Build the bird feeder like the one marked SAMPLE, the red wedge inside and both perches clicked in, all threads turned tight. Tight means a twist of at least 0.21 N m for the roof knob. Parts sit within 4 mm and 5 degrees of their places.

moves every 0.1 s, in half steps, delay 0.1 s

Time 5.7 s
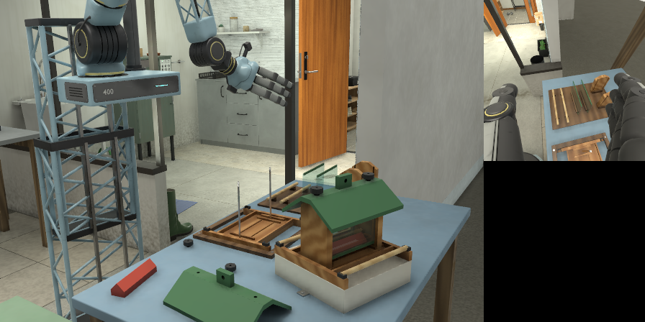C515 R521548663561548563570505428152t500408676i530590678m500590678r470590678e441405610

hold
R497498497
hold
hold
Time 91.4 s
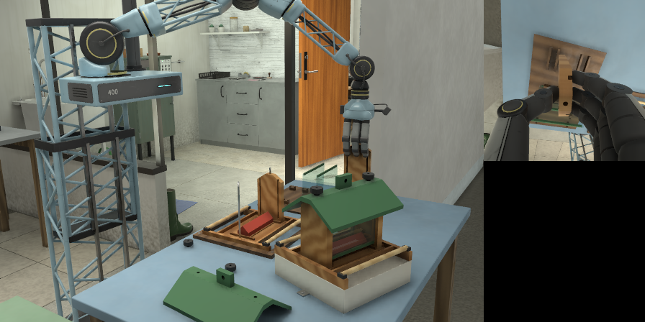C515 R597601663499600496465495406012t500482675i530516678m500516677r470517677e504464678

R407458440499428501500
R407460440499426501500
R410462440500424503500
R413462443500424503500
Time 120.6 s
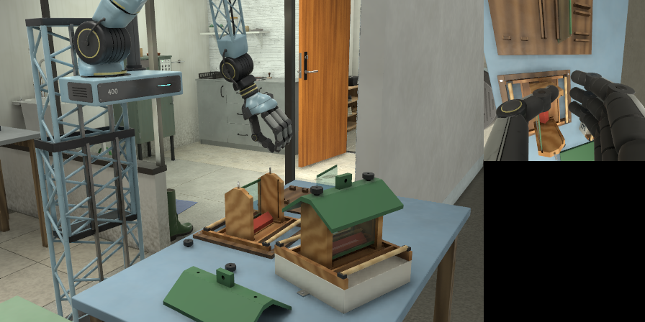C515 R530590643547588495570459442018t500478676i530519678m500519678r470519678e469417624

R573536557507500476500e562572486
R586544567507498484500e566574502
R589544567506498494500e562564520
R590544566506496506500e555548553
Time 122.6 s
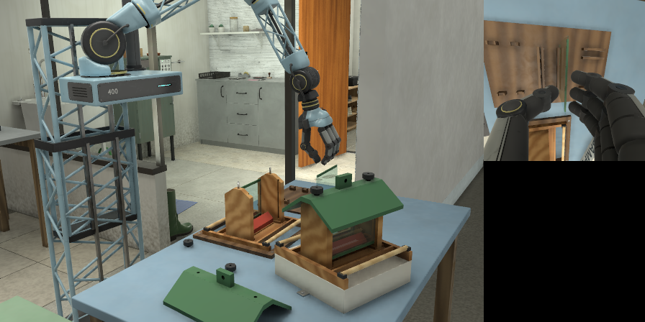C515 R571611676521598498581481445018t500478676i530519678m500519678r470519678e492446693

R527514519496500516500e511554543
R531516523497500514500e515552527
R535518524497500511500e515550518
R527512519
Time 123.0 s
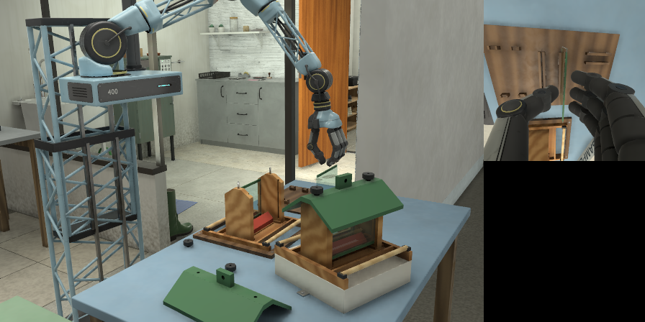C515 R577614680510599495583489445018t500478676i530519678m500519678r470519678e494456703

hold
hold
hold
R500500500
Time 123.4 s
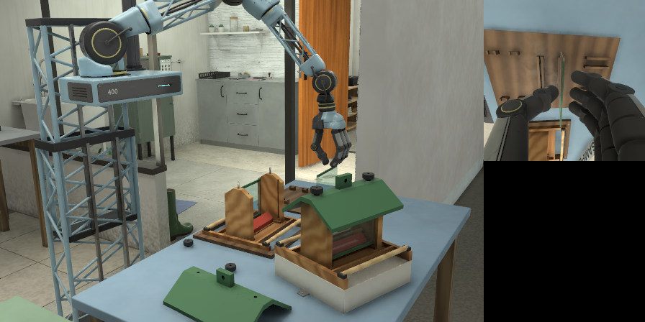C515 R579615681509599494583489445018t500478676i530519678m500519678r470519678e496461704

hold
R500500500
R499514501
R499534501
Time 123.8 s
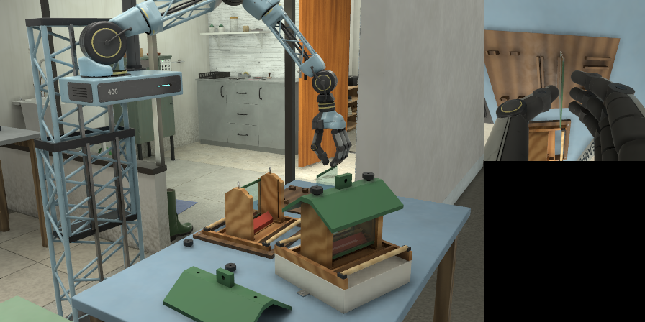C515 R579615682509599494583489445018t500478676i530519678m500519678r470519678e496461704

R497546503
R500542500
R500526500
R500512500
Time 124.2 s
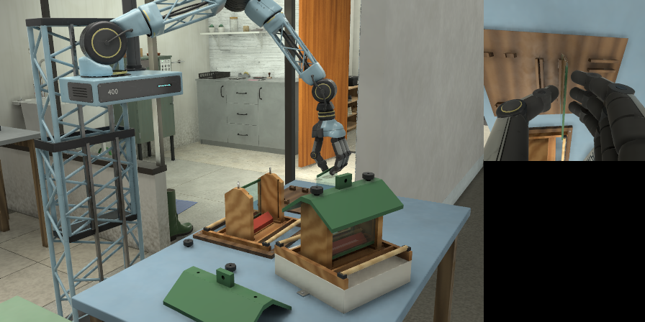C515 R579623682509599494583489445018t500478676i530519678m500519678r470519678e498466704

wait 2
R499498499
hold
Rt500501500i500499500r500498500
Rt500505500i500496500m500496501r500495500
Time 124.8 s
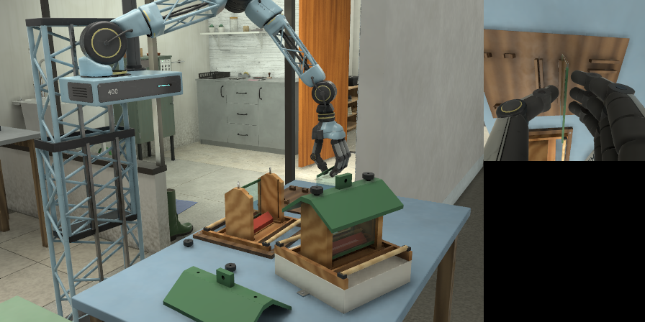C515 R579624682509599494583489445018t500478676i530519678m500519678r470519678e498467703

Ri500495500r500494500
Rt500505500i500495500m500495500r500494500
Rt500505500i500495500m500494500r500494500
Rt500505500i500495500m500494500r500494500
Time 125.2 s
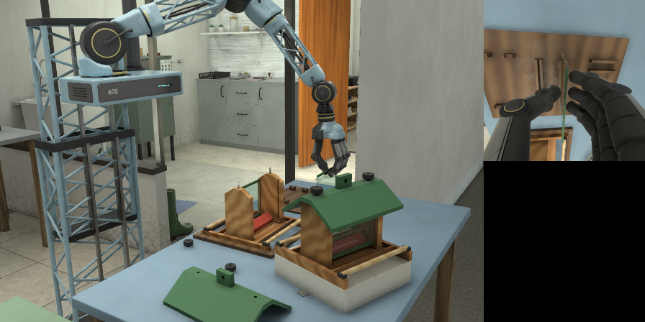C515 R579624682509599494583489445010t500483676i530515678m500516678r470514679e498467703

Rt500505500i500495500m500494500r500494500
Rt500505500i500495500m500494500
Rt500509496i500496498m500495498r500494497
Rt500520489i500491495m500490495r500488494
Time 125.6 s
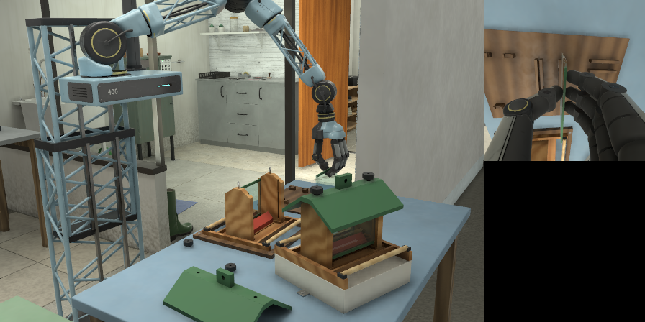C515 R579624682509599494583489445000t500486677i530510679m500509679r470509679e498467703

Rt500530481i500485492m500485491r500483490
R500480500t500530482m500485492r500482491
R500456500i500484493m500484492r500481491
R500440500
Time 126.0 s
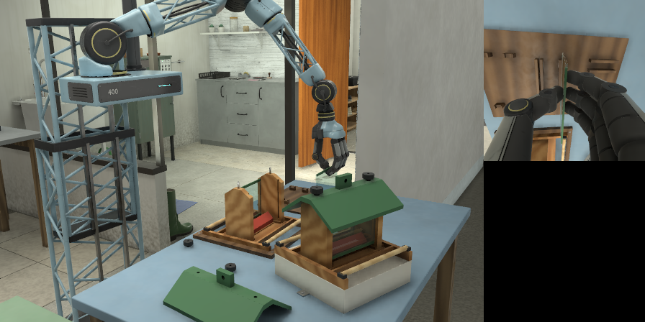C515 R579622682509599494583489445000t500489675i530509677m500509677r470508678e498466703

R499444499
R500464500
hold
R500498500
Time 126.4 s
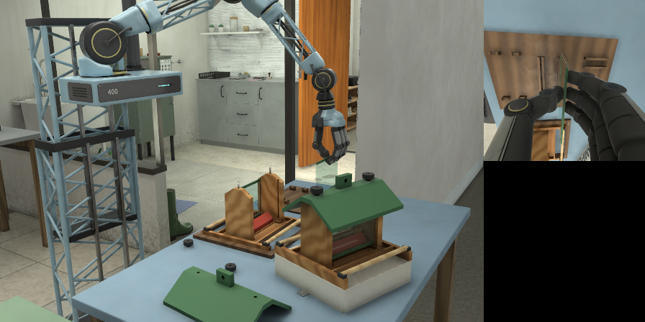C515 R579613682509599494583489445000t500489675i530509677m500509677r470508678e495459703

hold
R499498499
R499488499
R497466497
R492438491e479454498
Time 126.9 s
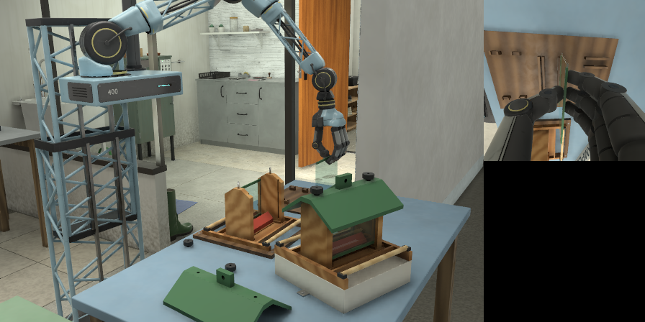C515 R579612682509599494583489445000t500489675i530509677m500509677r470508678e495458704

R480414480501498501500e469432491
R466404466503498500500e462418481
R454410447
R441426432
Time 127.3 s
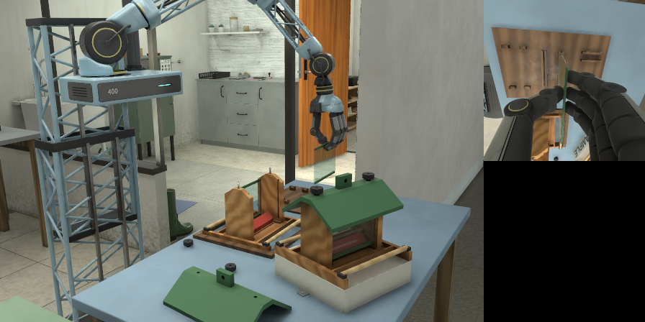C515 R576597679510599495583489446000t500489675i530509677m500509677r470508678e489446702

R431444422501500501500
R424460417503500500500
R421472412
R420480410503500500500
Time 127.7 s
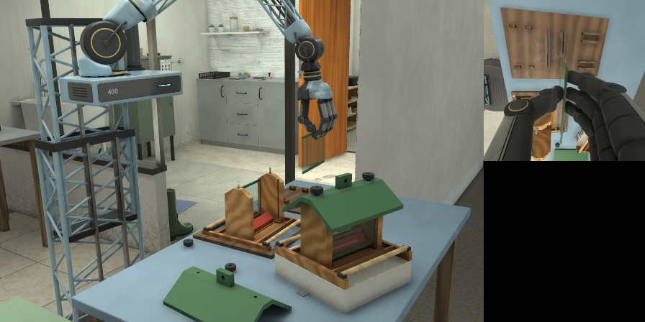C515 R563585664511599496583489446000t500489675i530509677m500509677r470508678e482430691

R420484413
R421484412e475456432
R420484413501500501500e474460433
R421484412503500500500e471462428
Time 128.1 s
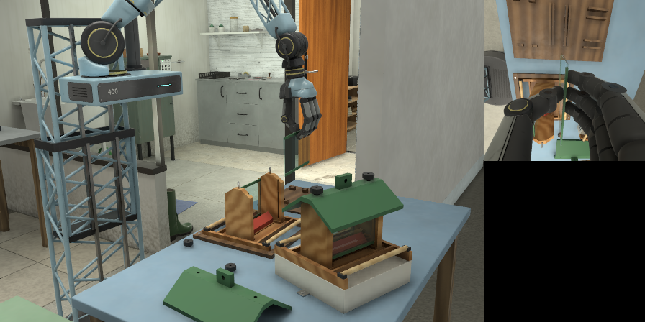C515 R547581646511599498583489446000t500489675i530509677m500509677r470508678e476419676

R420486410e468464425
R420488410e468468425
R421490415501500501500e469472426
R433498426503500500500e476482433
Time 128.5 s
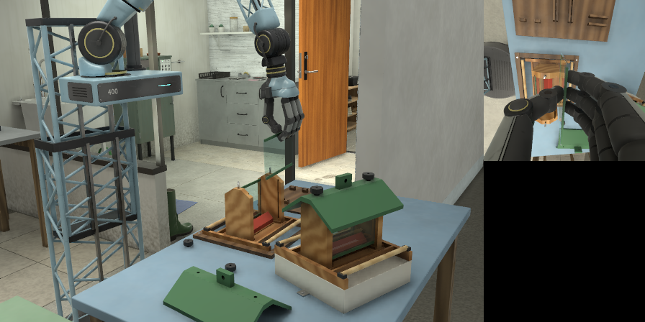C515 R531578628512599499583489446000t500489675i530509677m500509677r470508678e470411661

R452512446e490494448
R473518470e502504465
R489514489
hold
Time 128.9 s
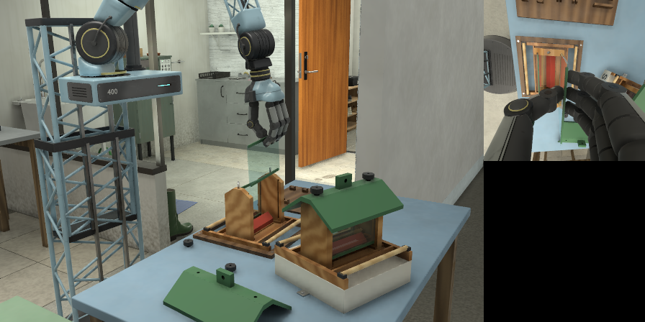C515 R521580617512599500583490445000t500489675i530509677m500509677r470508678e467409649

hold
R500498500
hold
R500502500500502500500
R500508497
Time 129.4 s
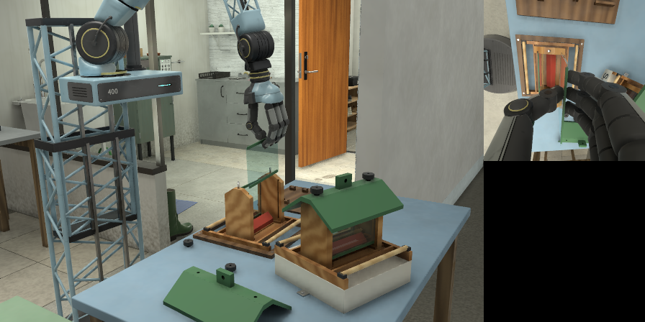C515 R521581616512599500583490445000t500489675i530509677m500509677r470508678e467410649

R500512497
R501512499
R500512500
R500512500
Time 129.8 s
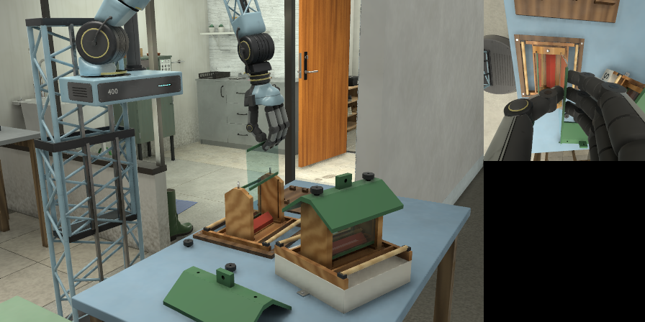C515 R521583616512599500583490445000t500489675i530509677m500509677r470508678e469411647

R499512499
R500510500
R497508500
R496506496
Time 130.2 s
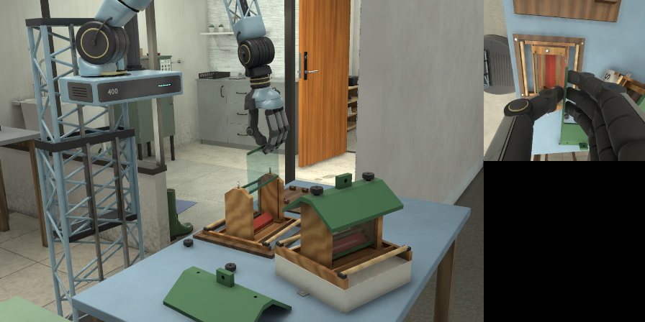C515 R521585616512599500583490445000t500489675i530509677m500509677r470508678e470412646

R496504496
R500506500497500503500
R503506506494500503500
R506508509493500504500
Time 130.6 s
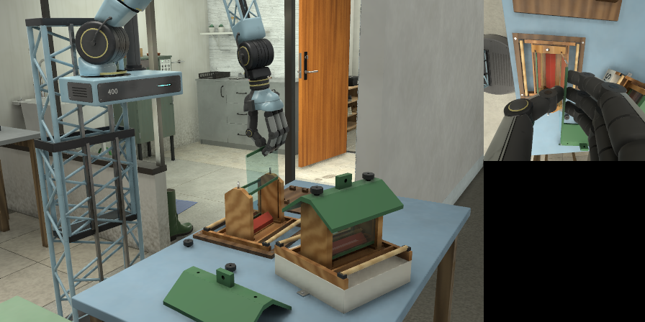C515 R520586615512599500583490445000t500489675i530509677m500509677r470508678e471413646

R504508507493500504500
R504508504493500504500
R506510506
R503512503
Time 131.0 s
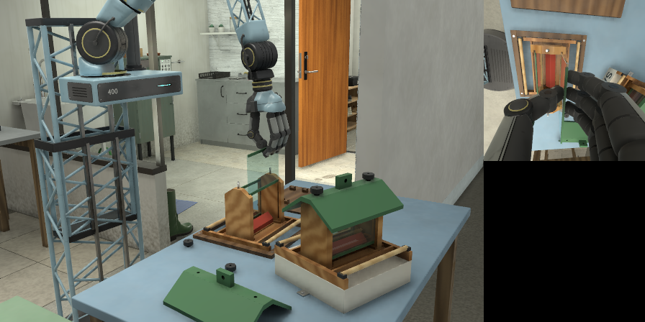C515 R521588617509600495583490445000t500489675i530509677m500509677r470508678e474415653

R501510501
hold
hold
hold
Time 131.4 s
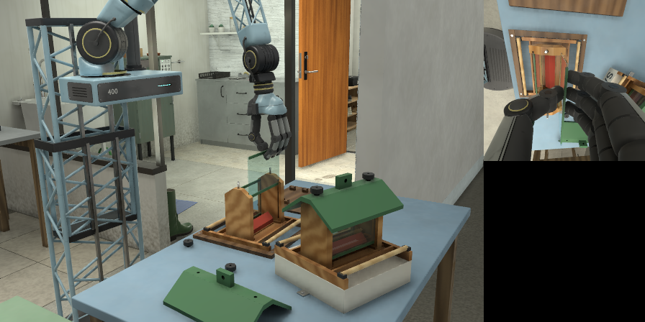C515 R522590617508599495583490445000t500489675i530509677m500509677r470508678e476417654

hold
R499522499
R500546500
R501570499
